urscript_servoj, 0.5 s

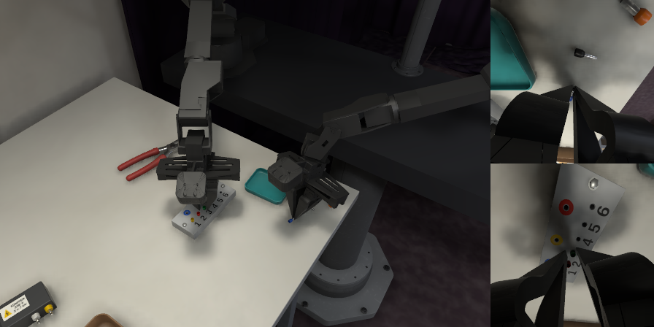R joints 34 40 74 0 57 -1, 511 -163 831, 13 9 -99, -57 82 0, 13. L joints 59 48 63 -18 56 52, 413 -7 815, 34 -7 -94, 25 97 2, 3. Camera 846 181 1433, -57 -41 -71, -58 82 -1
servoj([0.5951, 0.6960, 1.2844, 0.0046, 1.0019, -0.0102]) # right
rq_move(204) # right
servoj([1.0225, 0.8431, 1.1019, -0.3174, 0.9724, 0.9140]) # left
rq_move(245) # left

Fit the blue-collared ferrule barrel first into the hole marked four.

servoj([0.5583, 0.6722, 1.1765, 0.1234, 1.1710, -0.1350]) # right
rq_move(165) # right
servoj([1.0284, 0.7965, 1.0577, -0.3389, 0.9829, 0.8716]) # left
rq_move(255) # left
